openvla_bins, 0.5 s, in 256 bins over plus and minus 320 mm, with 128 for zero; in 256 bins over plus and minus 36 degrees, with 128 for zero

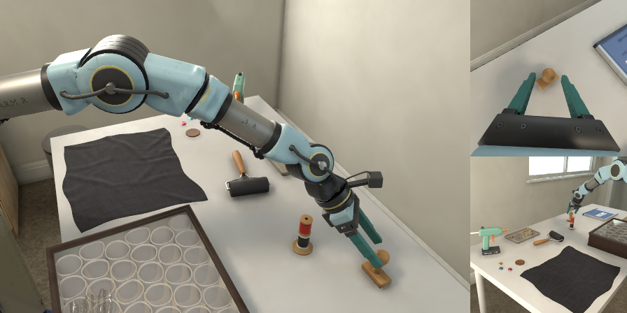R 283 188 790, 61 73 30, -28 56 -78, 54. Camera 693, 0 -81 -59

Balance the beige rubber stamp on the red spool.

134 136 131 128 128 128 0
